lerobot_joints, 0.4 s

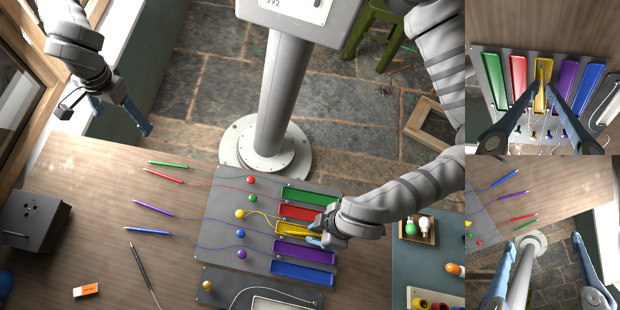R joints 90 53 -81 105 135 -122 94, 509 -277 223, 0 0 -100, 0 -100 0, 124. L joints 55 49 -64 96 105 -103 171, 535 267 28, 2 -13 -99, 99 13 0, 15. Camera 754 122 876, -37 -16 -91, -40 92 0
{"right_j1.pos": 89.9, "right_j2.pos": 53.5, "right_j3.pos": -80.9, "right_j4.pos": 105.4, "right_j5.pos": 134.6, "right_j6.pos": -122.4, "right_j7.pos": 94.4, "right_grip.pos": 100, "left_j1.pos": 55.4, "left_j2.pos": 49.1, "left_j3.pos": -63.7, "left_j4.pos": 96.2, "left_j5.pos": 105.3, "left_j6.pos": -102.9, "left_j7.pos": 170.9, "left_grip.pos": 12}

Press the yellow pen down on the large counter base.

{"right_j1.pos": 89.9, "right_j2.pos": 53.5, "right_j3.pos": -80.9, "right_j4.pos": 105.5, "right_j5.pos": 134.6, "right_j6.pos": -122.4, "right_j7.pos": 94.4, "right_grip.pos": 100, "left_j1.pos": 58.9, "left_j2.pos": 50.2, "left_j3.pos": -64.7, "left_j4.pos": 97.9, "left_j5.pos": 109.0, "left_j6.pos": -105.3, "left_j7.pos": 173.3, "left_grip.pos": 37}
